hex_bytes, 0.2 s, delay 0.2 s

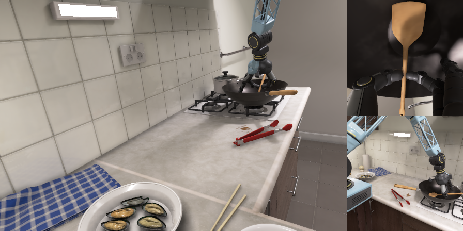R 437 283 1171, 14 92 36, -86 -7 51, 4, tips 0 -16 157, 30 97 176, 0 11 160, -30 96 176. Camera 390, -4 31 95, 99 12 0

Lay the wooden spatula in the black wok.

7EE8087E4800800800FFF800800800800800800800800800800800800
